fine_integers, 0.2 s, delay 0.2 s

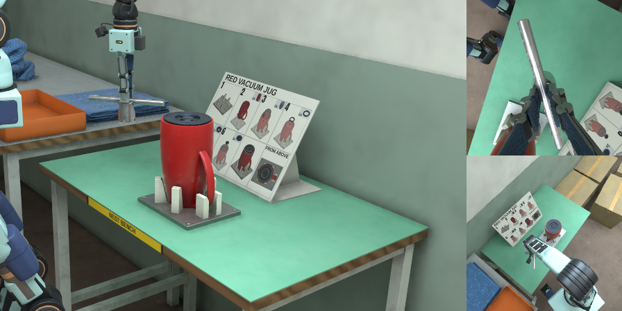R 399 47 962, 1 -1 -100, 61 79 0, 16. Base. Camera -118 -1653 1391, 43 85 -32, 90 -44 5
39949,4747,96204,10041,29655,-92,1551,0,0,0

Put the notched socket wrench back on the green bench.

38202,10059,88058,-1415,31317,-85,0,0,-18,0
